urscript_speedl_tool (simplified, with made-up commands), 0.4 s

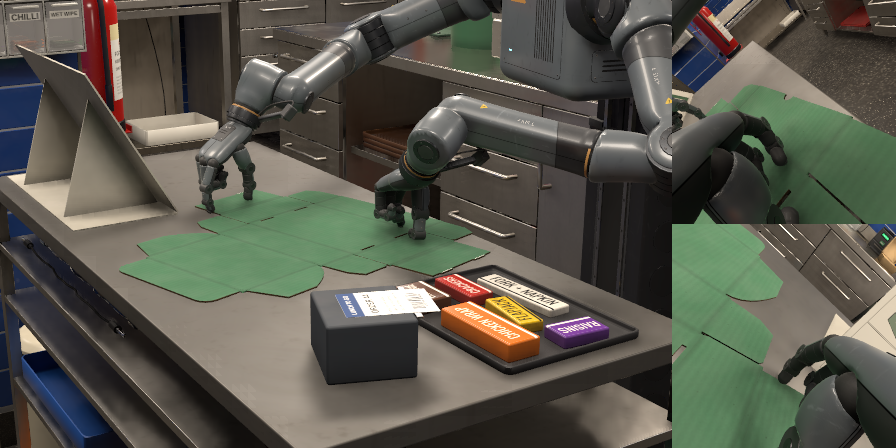R -201 547 1892, 5 100 4, -79 6 -61, 47, tips 17 3 123, 27 89 123, 6 44 75, -13 40 67. L 108 560 1727, -4 100 6, 46 7 -88, 25, tips 17 -18 107, 26 -74 109, 6 -44 75, -13 -40 67. Base. Camera 1404, 0 30 95, 100 1 0

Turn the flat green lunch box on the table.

right: speedl(in_tool([-0.055, -0.106, 0.008, 0.01, -0.02, -0.24]), a=5)
right: rq_move(135)
right: set_thumb([0.000, 0.000, 0.000])
right: set_index([0.000, 0.000, 0.000])
right: set_middle([0.000, 0.000, 0.000])
right: set_ring([0.000, 0.000, 0.000])
left: speedl(in_tool([0.000, 0.000, 0.000, 0.00, 0.00, 0.00]), a=5)
left: rq_move(189)
left: set_thumb([0.000, 0.000, 0.000])
left: set_index([0.000, 0.000, 0.000])
left: set_middle([0.000, 0.000, 0.000])
left: set_ring([0.000, 0.000, 0.000])
set_base([0.000, 0.000, 0.000])
